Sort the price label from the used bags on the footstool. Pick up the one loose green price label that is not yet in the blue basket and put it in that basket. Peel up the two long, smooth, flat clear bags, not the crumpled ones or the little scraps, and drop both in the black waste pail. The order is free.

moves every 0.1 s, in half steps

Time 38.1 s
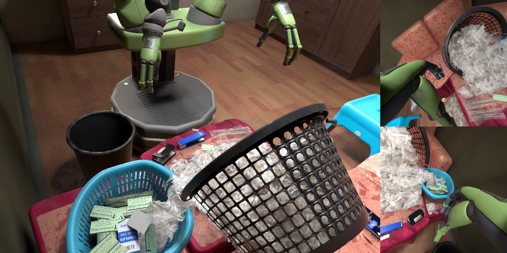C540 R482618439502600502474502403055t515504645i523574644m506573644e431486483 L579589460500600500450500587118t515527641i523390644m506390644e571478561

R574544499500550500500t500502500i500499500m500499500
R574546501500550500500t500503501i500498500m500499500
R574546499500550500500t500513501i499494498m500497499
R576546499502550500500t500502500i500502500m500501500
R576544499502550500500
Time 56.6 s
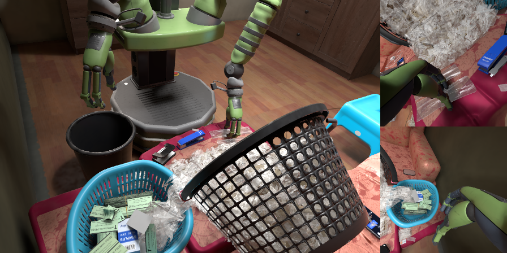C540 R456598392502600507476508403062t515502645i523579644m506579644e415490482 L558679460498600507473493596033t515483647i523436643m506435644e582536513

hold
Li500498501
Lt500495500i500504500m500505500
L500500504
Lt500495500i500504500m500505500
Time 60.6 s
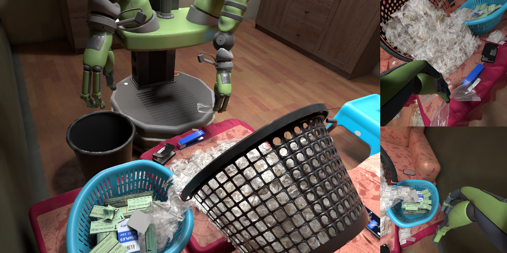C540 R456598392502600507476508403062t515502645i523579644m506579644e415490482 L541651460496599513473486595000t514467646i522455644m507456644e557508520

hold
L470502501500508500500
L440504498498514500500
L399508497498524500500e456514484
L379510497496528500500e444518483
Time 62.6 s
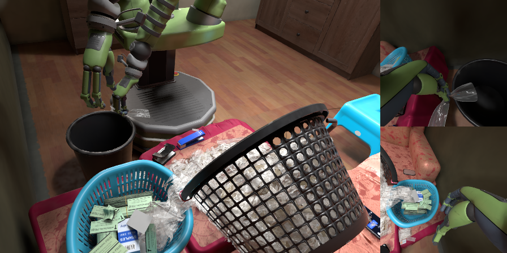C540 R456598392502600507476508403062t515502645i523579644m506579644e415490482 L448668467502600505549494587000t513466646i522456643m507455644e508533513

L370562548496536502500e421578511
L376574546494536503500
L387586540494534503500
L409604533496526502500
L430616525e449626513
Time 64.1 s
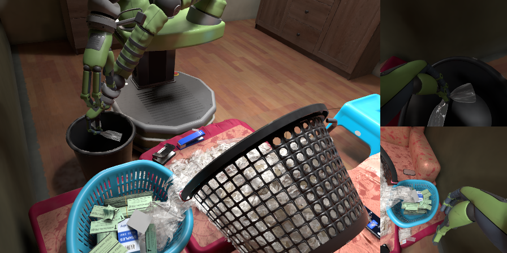C540 R456598392502600507476508403062t515502645i523579644m506579644e415490482 L417707477502600502570497571000t513467646i522456644m507454644e487574518

hold
hold
L500496500t504468495i497515491m498510494
L500494500t503491501i500499497m499497498
Lt502509501i500485500m499486499
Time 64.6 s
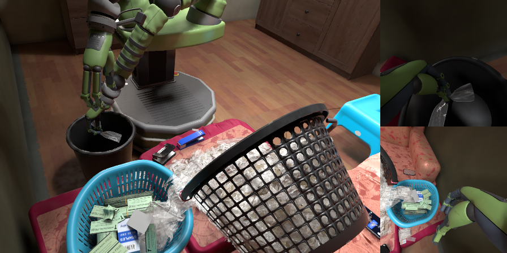C540 R456598392502600507476508403062t515502645i523579644m506579644e415490482 L417706477502600502570497571000t513465646i525456643m506452645e487574518

Lt502515501i500482501m500486499
Lt502519500i498484501m500487500
Lt500509499i499493500m500495500
Lt500502499i499499500m500499500
hold
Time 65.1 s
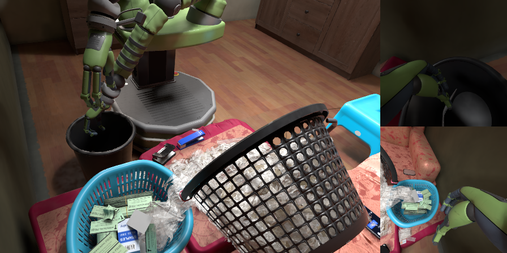C540 R456598392502600507476508403062t515502645i523579644m506579644e415490482 L417706477502600502570497571028t515480647i523437643m506438643e487574518

hold
Lt499501500
hold
hold
hold
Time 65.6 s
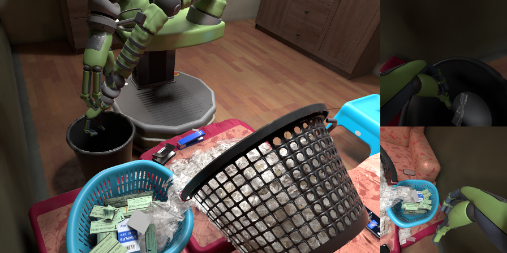C540 R456598392502600507476508403062t515502645i523579644m506579644e415490482 L417706477502600502570497571026t515480647i523438644m506438643e487574518

hold
hold
hold
L506470499t500504500i500497500m500497500
L512440497i500496500m500496500e513440489
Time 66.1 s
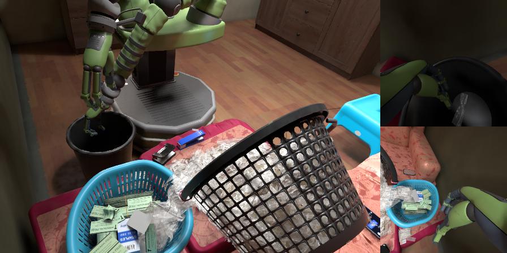C540 R456598392502600507476508403062t515502645i523579644m506579644e415490482 L417706477502600502570497571028t515480647i523438644m506438643e487574518

L522404494500498500500e521402486
L531386491500494500500e523386488
L553382483502486500500e535380487
L576390475502478500500e549384485
L599406467502474500500e565396482
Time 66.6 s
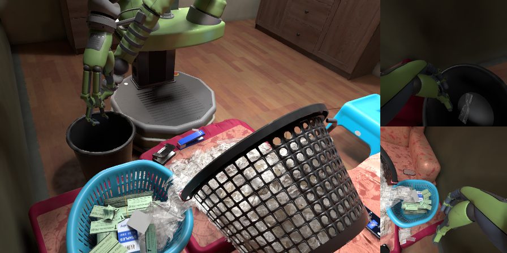C540 R456598392502600507476508403062t515502645i523579644m506579644e415490482 L424686474502600502566497575034t515484647i523434644m506434643e494553515

L615420461502472500500
L627436456502472500500
L631444456502470498500e585436482
L632452456502472498500e583446484
L634454454502472498500e579446491
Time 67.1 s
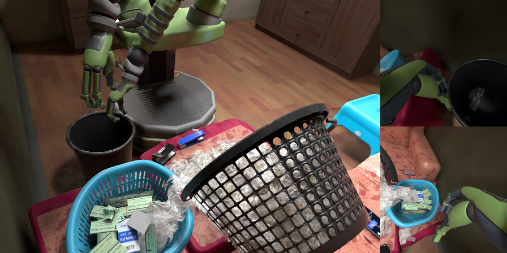C540 R456598392502600507476508403062t515502645i523579644m506579644e415490482 L448672466501600503550497587034t515484647i523434644m506434643e511538510

L634456454502472500500e580450493
L634458456502470500500e578452497
L635460457502470500500e576456499
L637462461502470498500e577458503
L639464465500472498500e579460505
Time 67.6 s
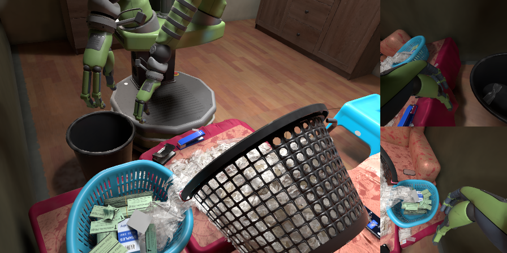C540 R456598392502600507476508403062t515502645i523579644m506579644e415490482 L474664457500600505532495595034t515484647i523434644m506434643e528528509

L642468469500472498500e579464507
L644472473500472500500e579468507
L644476477502472500500
L647478482502472500500
L645482487502470500500
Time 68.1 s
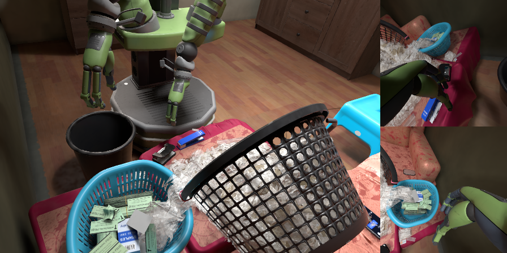C540 R456598392502600507476508403062t515502645i523579644m506579644e415490482 L503659451500600505513495599034t515484647i523434644m506434643e544522511

L648486492502470498500e578480515
L648488494502470498500e572482517
L648488496502472498500e568482520
L648488496500472500500e568486520
L648488496500472500500
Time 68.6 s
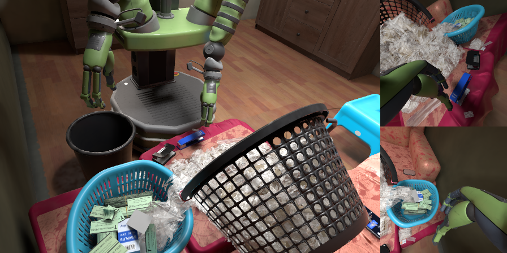C540 R456598392502600507476508403062t515502645i523579644m506579644e415490482 L532657450499600506493494600034t515484647i523434644m506434643e560518514

L644490499500472500500
L638490497502474500500
L626492498502476500500e544494516
L608492498502478498500
L588492498500482500500
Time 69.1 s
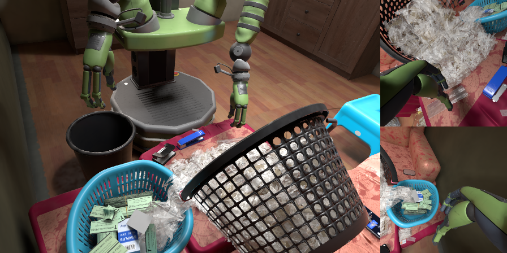C540 R456598392502600507476508403062t515502645i523579644m506579644e415490482 L558655449498600507475493597034t515484647i523434644m506434643e571516518

L564494498500486498500
L544494500
L524496502
L512498503500498500500
L504498502
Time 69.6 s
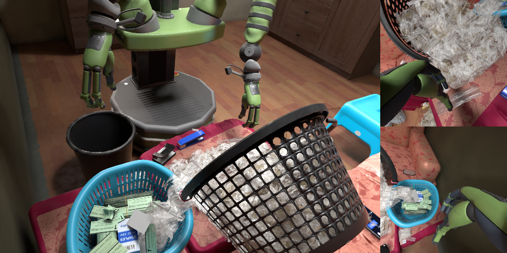C540 R456598392502600507476508403062t515502645i523579644m506579644e415490482 L568654449498600507469493595034t515484647i523434644m506434643e574516519

hold
hold
hold
L502520500500502500500
L504544500500504500500e521542484
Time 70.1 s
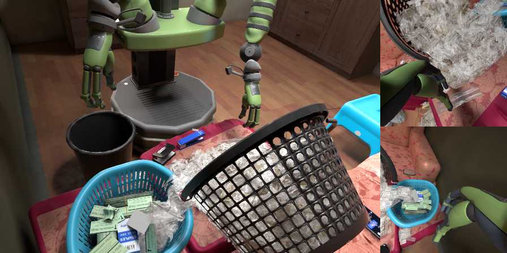C540 R456598392502600507476508403062t515502645i523579644m506579644e415490482 L568655449498600507469493595034t515484647i523434644m506434643e574516519

L508570499e532564477
L508582499498506500500e538576476
L508582499
L504578500
L502566500
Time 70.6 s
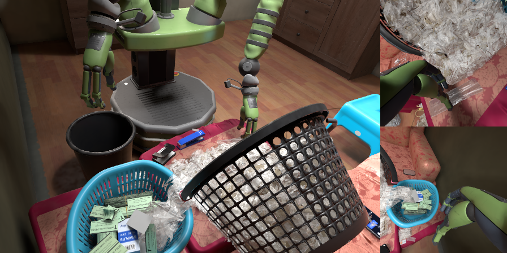C540 R456598392502600507476508403062t515502645i523579644m506579644e415490482 L569670448498600507472493596034t515484647i523434644m506434643e580530515

L500556502
L500544502500500500500
L500532502
hold
hold
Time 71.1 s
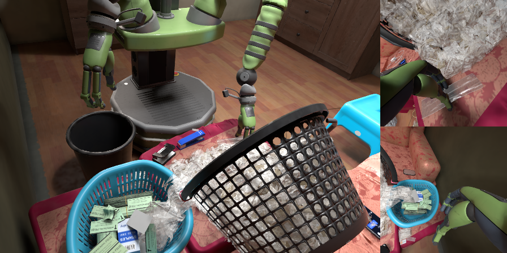C540 R456598392502600507476508403062t515502645i523579644m506579644e415490482 L569679448498600507472493596034t515484647i523435644m506434643e583538513

hold
hold
Lt500498500i500501500m500502500
L500500504t500495500i500504500m500505500
hold
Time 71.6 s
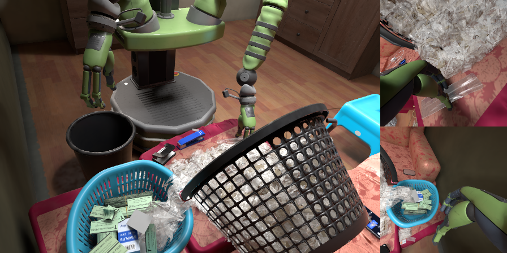C540 R456598392502600507476508403062t515502645i523579644m506579644e415490482 L569679448498600507472493596031t515482647i523436643m506436643e583538513

L500500504502500500500t500495500i500504500m500505500
L500500504504500502500t500495500i500504500m500505500
L500500502t500495500i500504500m500505500
L500500502504500502500t500495500i500504500m500505500
L500500500504500502500t500495499i500504500m500505500
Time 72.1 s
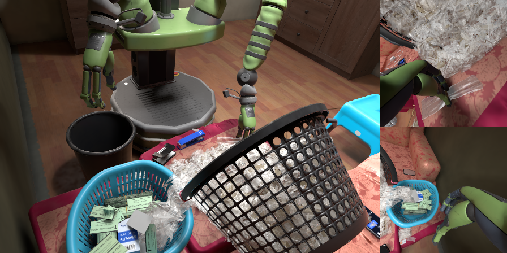C540 R456598392502600507476508403062t515502645i523579644m506579644e415490482 L569679449498600509472491596017t515475647i523442643m506444643e582538513

L500500500506500501500t500495499i500504500m500505500
L500500500506500501500t500495499i500504500m500505500
L500500500506500501500t500495499i500504500m500505500
Lt500495499i500504500m500505500
L500500502504500502500t500495499i500504500m500505500
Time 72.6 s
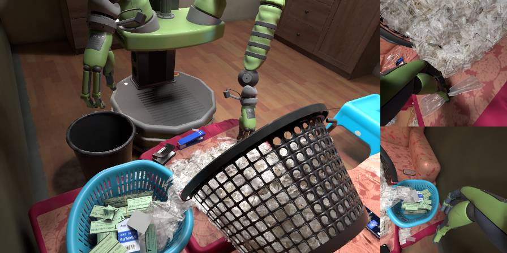C540 R456598392502600507476508403062t515502645i523579644m506579644e415490482 L569679449496599512472487595001t515465646i523448643m506451644e578537511

Lt500495500i500504501m500505500
Lt500499500i500504501m500501500
Li500505500
Lt499500500i500506500m500500499
L500502502i500506499
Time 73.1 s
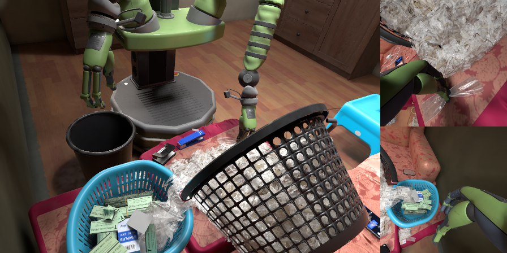C540 R456598392502600507476508403062t515502645i523579644m506579644e415490482 L569679449496599514472486595000t515466646i524453644m506453644e577537511

Li500506499
Lt502485499i497508496m500505498
Lt503470495i495514491m499509495
Lt505458490i493520487m499513493
hold
